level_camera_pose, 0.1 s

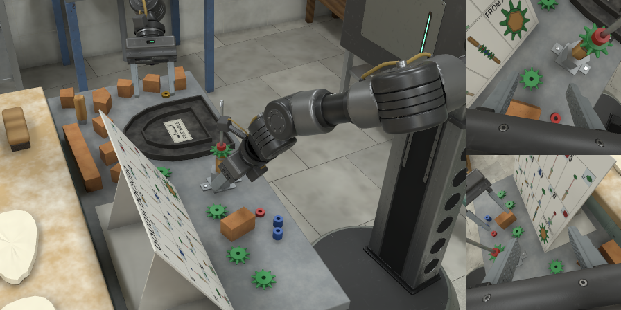R -161 738 1152, 11 64 -76, -99 0 -14, 66. L 6 872 1018, -39 84 38, 69 0 72, 66. Base. Camera 985, 1 62 78, 100 -2 0
R460684538511564424401500486066 L502718505461584538569500572066 B500500500

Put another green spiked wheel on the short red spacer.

R460685538511564424401500486066 L496725505470588538578499563066
